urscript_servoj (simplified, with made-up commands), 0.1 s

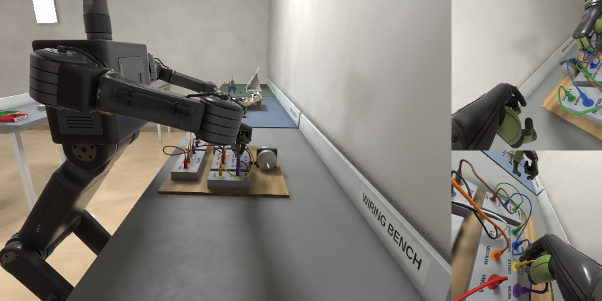R joints 75 -1 -94 98 42 -62 46, 380 199 73, 13 -1 -99, 50 87 6, 1, tips 16 38 124, 24 55 126, 6 52 125, -10 43 56, -22 42 51. L joints 98 107 -117 89 163 -42 -93, 380 531 119, 42 -22 -88, -77 42 -48, 15, tips 17 -26 106, 17 -68 108, 6 -44 74, -10 -40 66, -21 -39 59. Torso joints 414. Base. Camera 400 -747 407, -7 94 -33, 100 7 0
right: servoj([1.3062, -0.0213, -1.6403, 1.7034, 0.7263, -1.0878, 0.8034])
right: rq_move(254)
right: set_thumb([0.016, 0.038, 0.124])
right: set_index([0.024, 0.055, 0.126])
right: set_middle([0.006, 0.052, 0.125])
right: set_ring([-0.010, 0.043, 0.056])
right: set_little([-0.022, 0.042, 0.051])
left: servoj([1.7042, 1.8665, -2.0394, 1.5502, 2.8441, -0.7390, -1.6280])
left: rq_move(216)
left: set_thumb([0.017, -0.026, 0.106])
left: set_index([0.017, -0.068, 0.108])
left: set_middle([0.006, -0.044, 0.074])
left: set_ring([-0.010, -0.040, 0.066])
left: set_little([-0.021, -0.039, 0.059])
set_torso([0.414])
set_base([0.000, 0.000, 0.0000])

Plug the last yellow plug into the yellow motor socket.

right: servoj([1.3009, -0.0233, -1.6467, 1.6898, 0.7350, -1.0829, 0.7940])
right: rq_move(255)
right: set_thumb([0.017, 0.057, 0.116])
right: set_index([0.022, 0.045, 0.121])
right: set_middle([0.005, 0.044, 0.120])
right: set_little([-0.021, 0.042, 0.051])
left: set_index([0.018, -0.068, 0.108])
left: set_middle([0.006, -0.044, 0.073])
set_base([0.000, 0.000, -0.0003])
